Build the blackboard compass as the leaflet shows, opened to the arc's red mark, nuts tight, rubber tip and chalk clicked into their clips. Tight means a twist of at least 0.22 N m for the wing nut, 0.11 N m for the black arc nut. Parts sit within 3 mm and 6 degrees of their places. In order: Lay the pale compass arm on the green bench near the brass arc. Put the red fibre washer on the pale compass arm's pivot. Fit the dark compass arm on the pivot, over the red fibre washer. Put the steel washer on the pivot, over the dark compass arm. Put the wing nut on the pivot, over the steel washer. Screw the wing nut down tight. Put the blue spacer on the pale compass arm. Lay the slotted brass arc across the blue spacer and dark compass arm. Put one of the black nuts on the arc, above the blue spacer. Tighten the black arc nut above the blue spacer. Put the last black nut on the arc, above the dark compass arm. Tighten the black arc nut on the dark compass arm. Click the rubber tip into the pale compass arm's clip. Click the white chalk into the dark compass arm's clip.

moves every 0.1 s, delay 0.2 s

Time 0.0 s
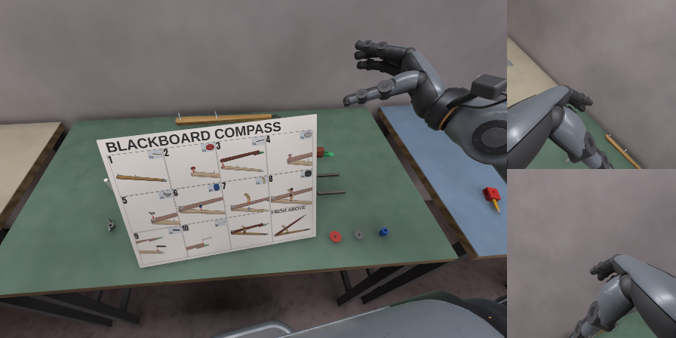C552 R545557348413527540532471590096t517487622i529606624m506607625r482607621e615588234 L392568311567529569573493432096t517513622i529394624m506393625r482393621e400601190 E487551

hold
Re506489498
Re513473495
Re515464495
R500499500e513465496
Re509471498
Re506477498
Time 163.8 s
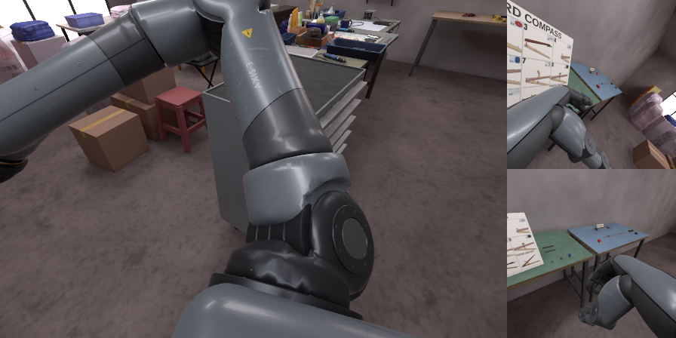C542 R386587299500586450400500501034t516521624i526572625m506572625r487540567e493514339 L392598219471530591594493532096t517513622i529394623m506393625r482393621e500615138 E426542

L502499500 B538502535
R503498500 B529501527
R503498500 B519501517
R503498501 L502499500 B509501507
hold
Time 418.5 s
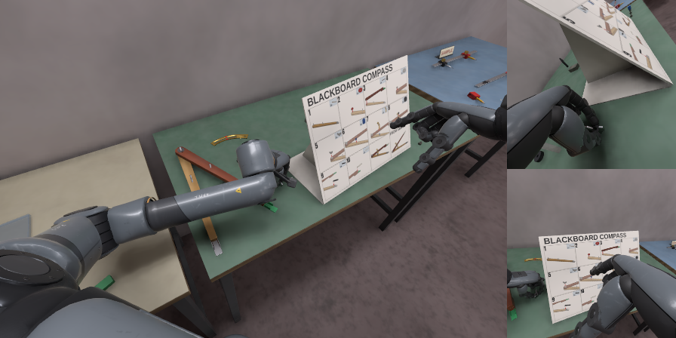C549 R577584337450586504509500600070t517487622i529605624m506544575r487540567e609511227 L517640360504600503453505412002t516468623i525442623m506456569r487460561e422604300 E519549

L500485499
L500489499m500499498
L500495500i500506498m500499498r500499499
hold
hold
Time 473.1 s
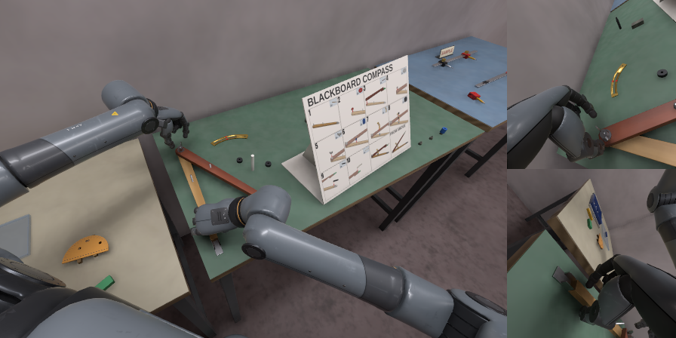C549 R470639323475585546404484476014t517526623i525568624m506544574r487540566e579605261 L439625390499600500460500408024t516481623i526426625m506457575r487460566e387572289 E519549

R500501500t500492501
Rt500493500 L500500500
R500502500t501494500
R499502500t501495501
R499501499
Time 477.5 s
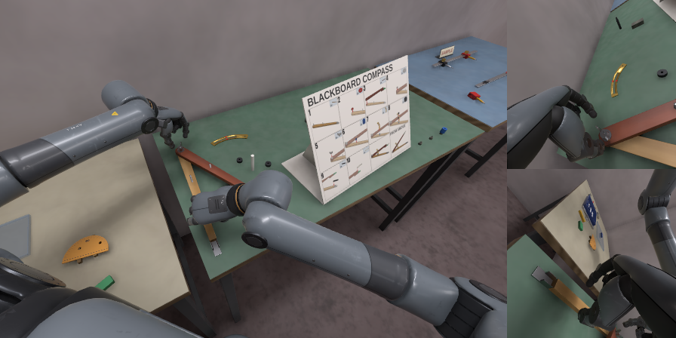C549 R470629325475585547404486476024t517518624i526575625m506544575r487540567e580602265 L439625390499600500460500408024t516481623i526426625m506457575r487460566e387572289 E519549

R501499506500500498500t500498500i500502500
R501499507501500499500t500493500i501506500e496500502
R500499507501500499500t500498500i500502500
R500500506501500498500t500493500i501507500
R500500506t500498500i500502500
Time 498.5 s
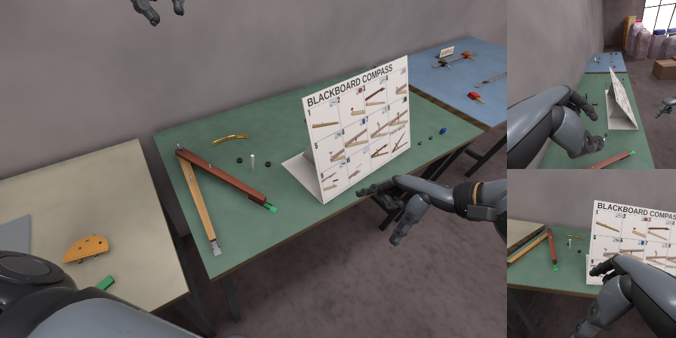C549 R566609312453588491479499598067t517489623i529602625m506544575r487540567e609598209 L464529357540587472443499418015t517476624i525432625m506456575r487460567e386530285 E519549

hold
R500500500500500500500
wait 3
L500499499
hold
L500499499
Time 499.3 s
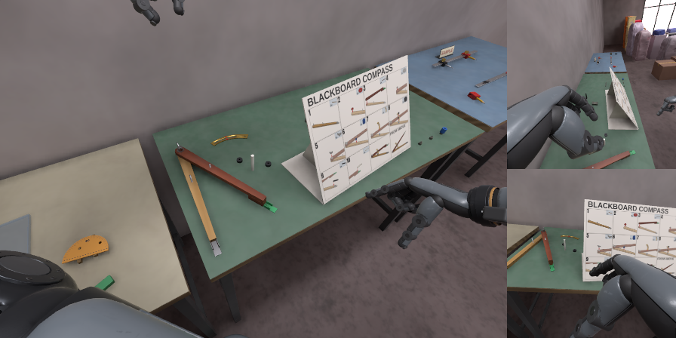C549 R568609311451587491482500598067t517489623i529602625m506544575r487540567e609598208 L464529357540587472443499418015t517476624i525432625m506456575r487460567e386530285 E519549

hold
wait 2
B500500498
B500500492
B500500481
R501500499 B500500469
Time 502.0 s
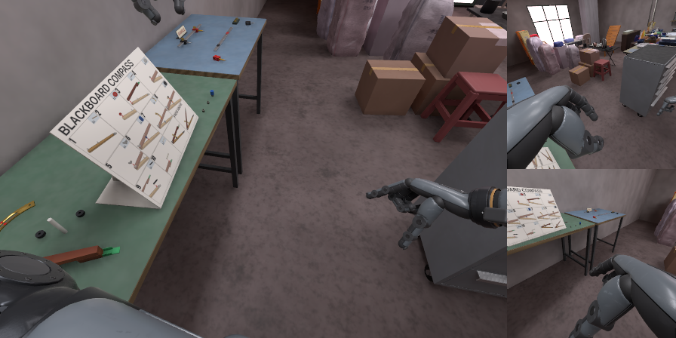C549 R568609311451587491483500599067t517489623i529602625m506544575r487540567e609598207 L464529357540587471443499418015t517476624i525432625m506456575r487460567e386529284 E519549

B505500506
L499500500 B513500519
B523501532
R500501504 L500502504 B532501544
L499502504 B541502553
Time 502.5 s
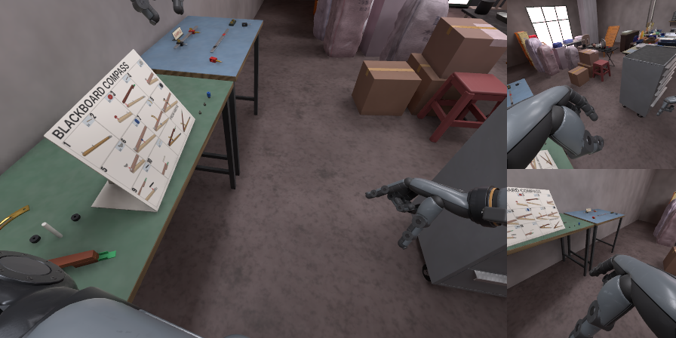C549 R568609311451587491482500598067t517489623i529602625m506544575r487540567e609598206 L464528357540587472443500418015t517476624i525432625m506456575r487460567e387530286 E519549

B547503561
R499500501 L498501501 B552503569
B555504572
B558504575
R499500501 B558504577
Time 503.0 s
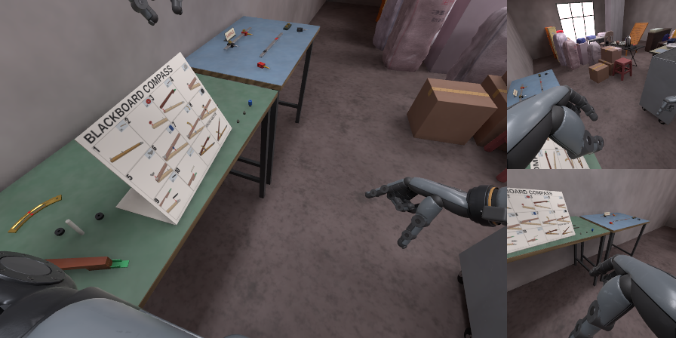C549 R568609311451587491482500598067t517489623i529602625m506544575r487540567e609598208 L463529356540587471443499418015t517476624i525432625m506456575r487460567e386532285 E519549

B558504574
B555504571
B550503565
L499499499 B544503557
B538502548
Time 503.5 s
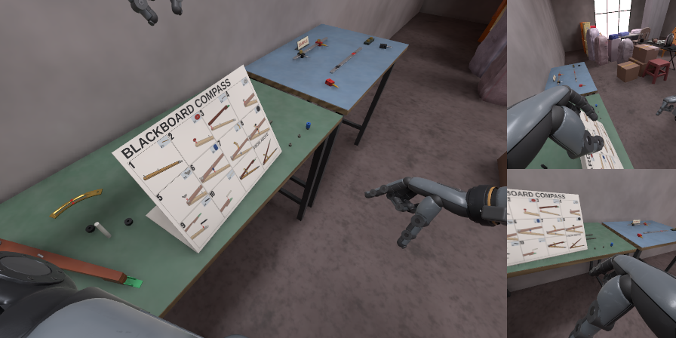C549 R567609311451586491482500598067t517489623i529602625m506544575r487540567e609598207 L463529356540587471443499418015t517476624i525432625m506456575r487460567e386531284 E519549

R500499498 B530502538
L501499498 B520501525
B510501512
R501499496 L501498496
hold
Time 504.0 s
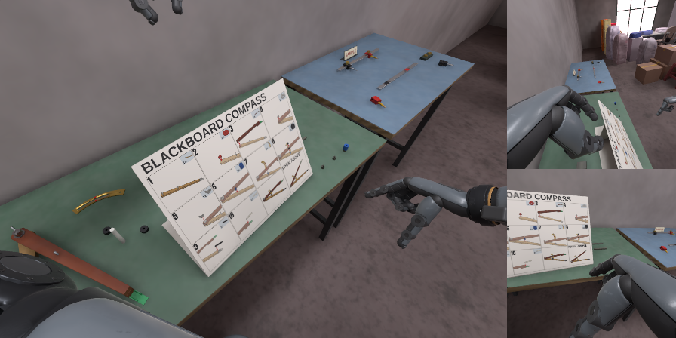C549 R568609311451587491482500598067t517489623i529602625m506544575r487540567e609598207 L463529356540587471443499418015t517476624i525432625m506456575r487460567e386531284 E519549

hold
L500501501
hold
hold
hold
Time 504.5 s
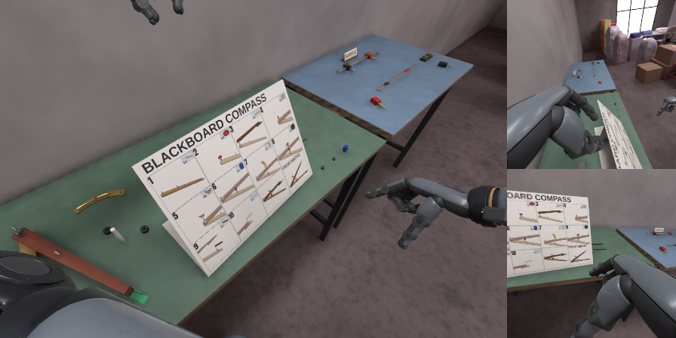C549 R568609311451587491482500598067t517489623i529602625m506544575r487540567e609598207 L464529356540587471443499418015t517476624i525432625m506456575r487460567e386530285 E519549

hold
hold
hold
B500500500 E508502
E532506
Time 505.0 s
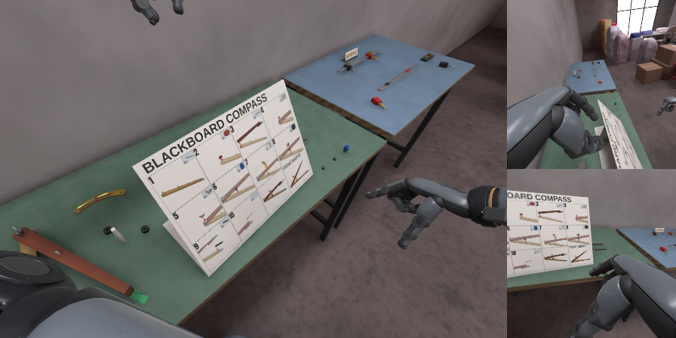C549 R568609311451587491482500598067t517489623i529602625m506544575r487540567e609598208 L464529356540587472443499418015t517476624i525432625m506456575r487460567e386530285 E519549

E565512
E597517
E616520
E617520
E599517
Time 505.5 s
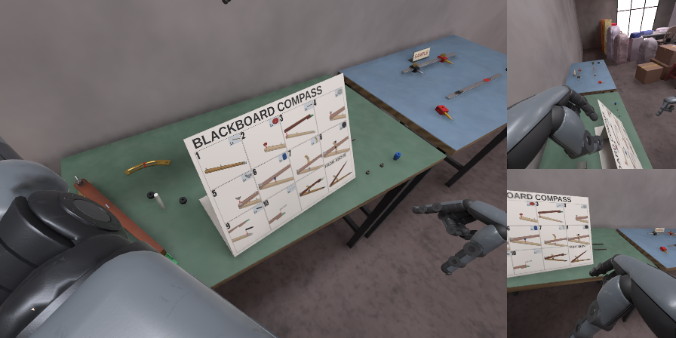C553 R592608283451587509517500599067t517489623i529602625m506544575r487540567e595597172 L510528361528587459418499442015t517476624i525432625m506456575r487460567e412529321 E540552

E565512
hold
hold
hold
hold
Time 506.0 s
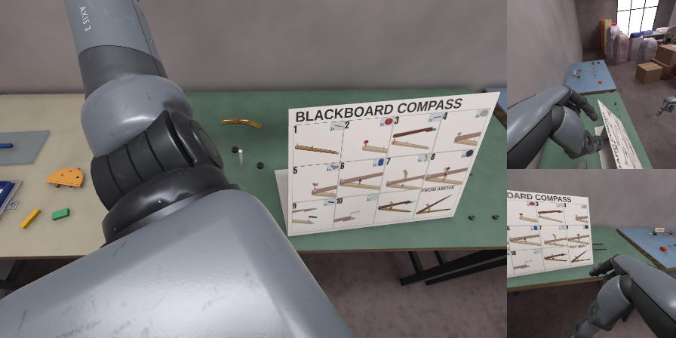C556 R604606248457587525550500587067t517489623i529602625m506544575r487540567e569596143 L554526350512587452403499474015t517476624i525432625m506456575r487460567e448528346 E560556

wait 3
Rm500500502
Rt500499500i500503499m500503517
Ri500504499m500523540
Rt500498499m500545543
Ri500502499m500554530
Rm500539509
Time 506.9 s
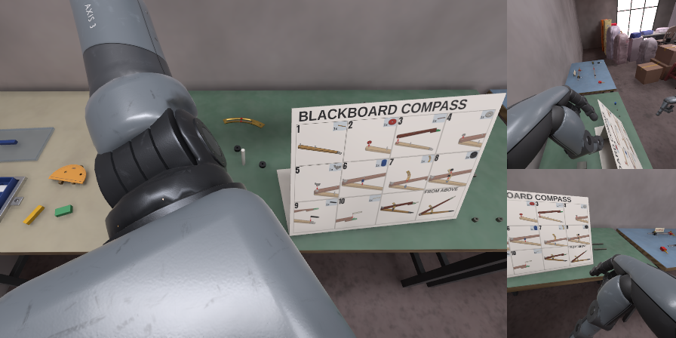C556 R604606248457587525550500586075t517488622i529605624m506554606r487540567e568596142 L555526350512587452403499475015t517476624i525432625m506456575r487460567e449528346 E560556

Rm500523501
Rm500510499
hold
hold
hold
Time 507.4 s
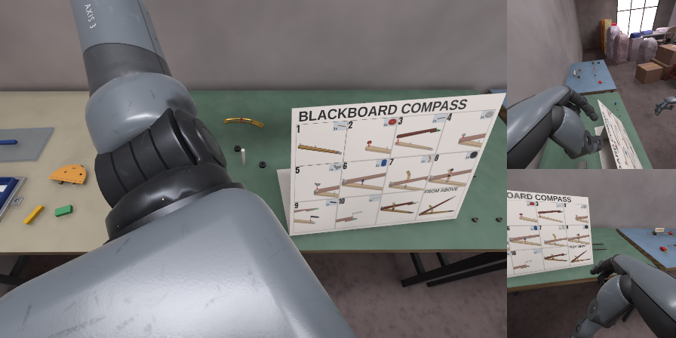C556 R604606248457587525550500586096t517487622i529606623m506606625r487540567e568596142 L555526350512587452403499475015t517476624i525432625m506456575r487460567e449528346 E560556

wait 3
R501500501t500501501i500499501m500499500
R503501503499500499500t500503501i500497501m500497500
R505502506499500497500
R508503508498499496500t500505502i500495501m500497500
R510503511498499496500t500505502i500496501 L500500500499500499500
R511503512498499495500t500517504i499491502m500492501r500500498
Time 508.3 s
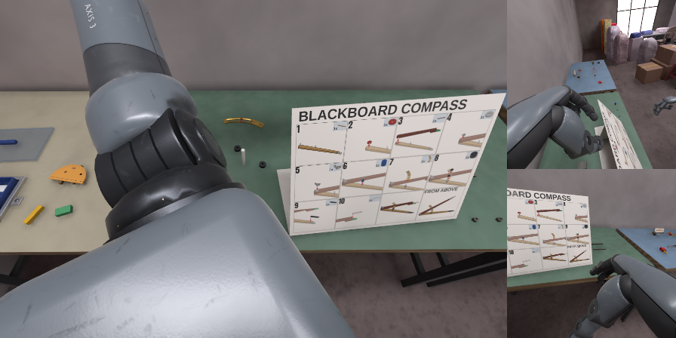C556 R606607249459588524550500586096t517489622i529603624m506605624r487540567e571595144 L555526350512587452403499475015t517476624i525432625m506456575r487460567e449528346 E560556

R511504513498499495500t499503500i500496500m500495500r500500499
R511504513497499495500t500500499i500497499m500495500r500500501
R511504512497500495500t500497498i500499499m500496500r500500501
R511504512498500495500t500501499i500497500m500495500
R511505513498499495500t500503500i500495500m500495500 L500500500
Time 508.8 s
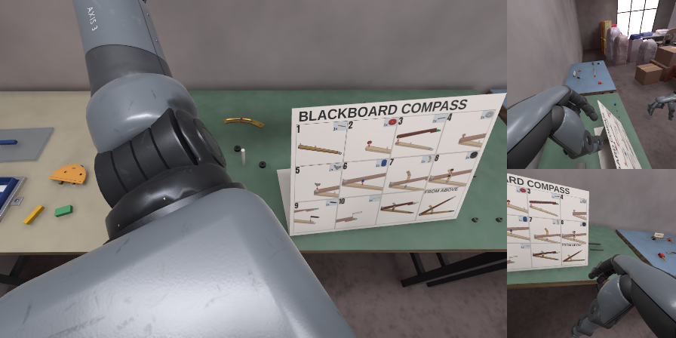C556 R612609255465592519548500588081t517498625i528595625m506598625r487540566e577594149 L555526350513586451403500475015t517476624i525432625m506456575r487460567e449529347 E560556

R511504513498499494500t500505500m500495500
R511504513498499494500i500496500m500495500
R512504512497499495500t500506500i500495500m500495500
R511504512497499495500i500495500m500495500
R511504513498500495500t500506500i500495500m500495500
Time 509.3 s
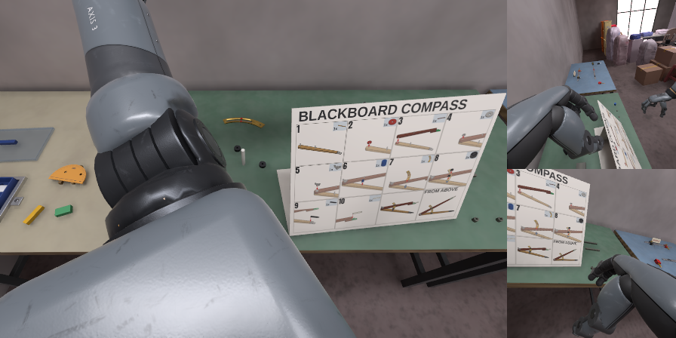C556 R618612262474596515547499588071t517502624i527590625m506590625r487540567e582594156 L555526350513586451403500475015t517476624i525432625m506456575r487460567e449529347 E560556

R511504513498500495500t500504500i500495500m500495500
R511504512498499495500t500506500i500495500m500495500
R511504513498499494500i500495500m500495500
R511504513498499494500t500506500i500495500m500495500
R512504513497499495500i500495500m500495500
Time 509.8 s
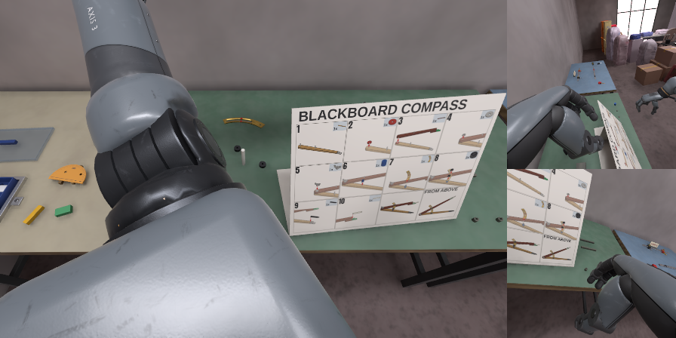C556 R625614269484598509545499589054t517510624i527581625m506582625r487540567e587593165 L555526350513587451403500475015t517476624i525432625m506456575r487460567e449529347 E560556

R512505514497499494500t500506500i500495500m500495500
R516506518497499492500i500495500m500495500
R521508523496499491500t499504500i500495500m500495500
R526510529495498488500t499504500
R531512535494498485500t500503499m500498499
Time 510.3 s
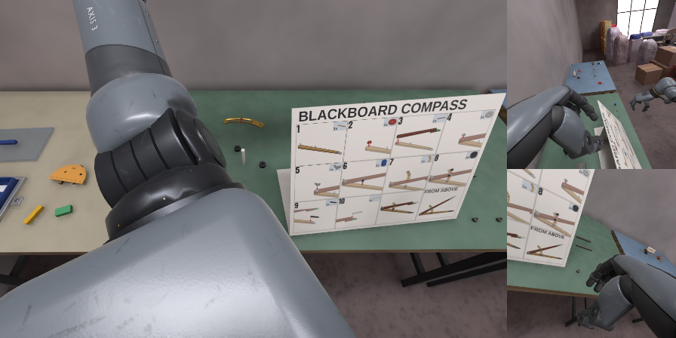C556 R634617278496600503544499590039t517518624i526573625m506574625r487540567e592591176 L555526350513587452403500475015t517476624i525432625m506456575r487460567e449529347 E560556

R534514539494497483500t501514497i499493499m500493498r500500498
R535515541494497483500t500502500i500501500m500499500r500500499
R533514537494498484500i500502500m500501501r500500501
R528511531495498486500r500500501
R520508522497498490500m500502500
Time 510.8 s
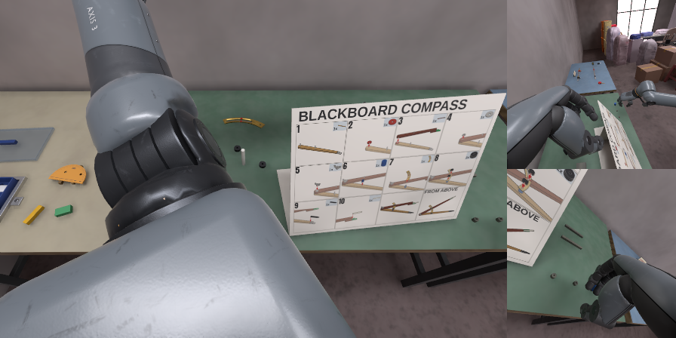C556 R652625297523597492539499592026t517526623i526569624m506568624r487540566e595585200 L555526350513587452403500475015t517476624i525432625m506456575r487460567e449529347 E560556

R512505514499499493500
R506502506
R502500502500500499500
hold
hold
